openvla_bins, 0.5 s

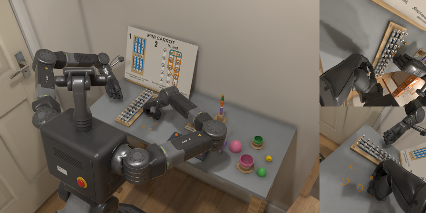R -36 57 1596, 6 73 68, -79 -39 48, 5, tips 17 32 106, 18 62 107, 6 44 74, -10 40 66, -22 39 59. L -198 -52 1616, 41 65 -64, -15 -65 -75, 0, tips 17 -40 106, 19 -51 107, 6 -44 68, -10 -41 61, -22 -40 55. Base. Camera 1132, -5 -73 -69

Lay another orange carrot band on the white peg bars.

127 126 124 131 161 159 15 128 128 128 128 128 128 128 128 128 128 128 128 128 128 128 128 128 128 128 128 128 0 128 128 128 128 128 128 128 128 128 128 128 128 128 128 128 128 128 128
